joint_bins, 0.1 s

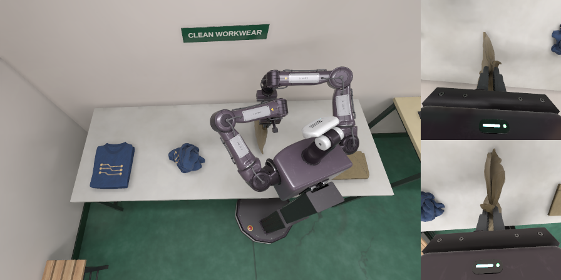R joints 126 14 -120 88 -72 41 1, 499 -60 424, -9 3 -100, -35 -94 0, 9. L joints 124 16 -99 118 -74 23 173, 372 -9 425, 11 -4 -99, 35 94 0, 8. Torso joints 889. Base. Camera -117 483 1554, 42 -13 -90, -37 -93 -4

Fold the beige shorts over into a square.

131 129 129 128 126 130 128 15 135 127 126 128 131 132 127 9 128 128 128 128
